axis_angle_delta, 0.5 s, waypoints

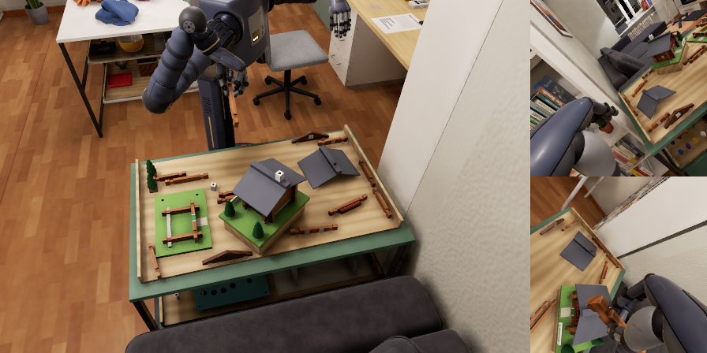R 276 -497 484, 7 -30 -95, 81 57 -12, 7, tips 15 35 124, 23 57 125, 6 58 124, -10 43 55, -22 42 51. L 389 190 379, 13 -22 -97, -48 84 -26, 96, tips 15 12 123, 21 -106 124, 4 -106 125, -13 -107 122, -28 -104 102. Base. Camera 761 -1305 1144, -28 61 -74, 91 42 -1

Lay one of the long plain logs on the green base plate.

right position: -0.8 -5.7 -2.6; rotation: -0.20 0.95 -0.25 0.6; gripper: 0.0; thumb: 0.2 1.3 -0.4; index: -0.1 -0.8 -0.3; middle: 0.0 -0.6 -0.3; ring: 0.0 0.0 0.0; little: 0.1 -0.1 0.0
left position: -0.1 0.0 -0.1; rotation: 0.08 -0.10 0.99 0.6
base: 0.0 0.0 -0.1
